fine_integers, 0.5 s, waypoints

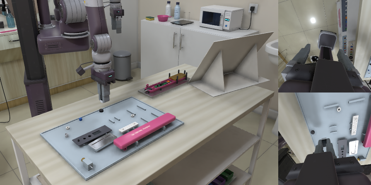R 114 -486 98, -1 -1 -100, 39 -92 0, 15. L 333 107 236, 0 0 -100, 0 -100 0, 94. Base. Camera -70 -1414 572, 30 85 -43, 94 -34 0
11408,-48565,9823,30748,6213,-163,1481,33267,10709,23576,-31390,-1,16,9400,0,0,0

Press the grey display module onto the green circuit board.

27674,-37597,9782,30818,6220,-14,0,33272,10765,23563,-31404,1,16,9400,-1,0,1
